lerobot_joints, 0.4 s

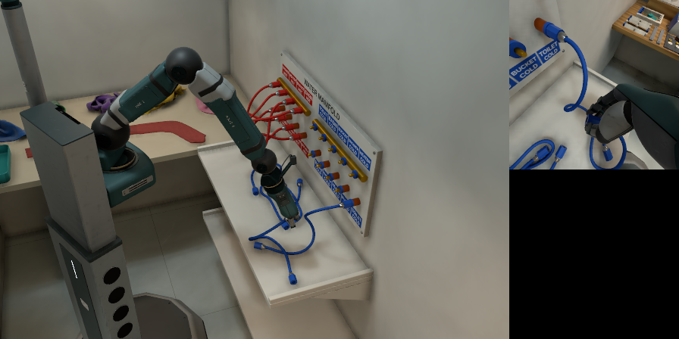R joints 57 40 108 11 65, 392 -438 934, 48 26 -84, -32 -84 -44, 17, tips 14 38 122, 23 67 129, 2 72 128. Torso joints 718. Base. Camera -600 -1247 2046, 58 56 -59, 70 -72 0
{"j1.pos": 56.7, "j2.pos": 40.3, "j3.pos": 108.0, "j4.pos": 10.8, "j5.pos": 65.2, "grip.pos": 17, "thumb_x.pos": 13.5, "thumb_y.pos": 37.8, "thumb_z.pos": 121.8, "index_x.pos": 23.0, "index_y.pos": 67.0, "index_z.pos": 128.7, "middle_x.pos": 2.0, "middle_y.pos": 72.1, "middle_z.pos": 128.3, "t1.pos": 718.2, "forward.pos": 0.0, "left.pos": 0.0, "turn_left.pos": 0.0}

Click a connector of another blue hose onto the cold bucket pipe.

{"j1.pos": 61.3, "j2.pos": 48.4, "j3.pos": 118.9, "j4.pos": -15.3, "j5.pos": 52.3, "grip.pos": 1, "thumb_x.pos": 17.4, "thumb_y.pos": 58.1, "thumb_z.pos": 112.7, "index_x.pos": 21.2, "index_y.pos": 48.7, "index_z.pos": 123.5, "middle_x.pos": 2.1, "middle_y.pos": 63.7, "middle_z.pos": 125.8, "t1.pos": 718.2, "forward.pos": -0.1, "left.pos": 0.0, "turn_left.pos": 0.0}
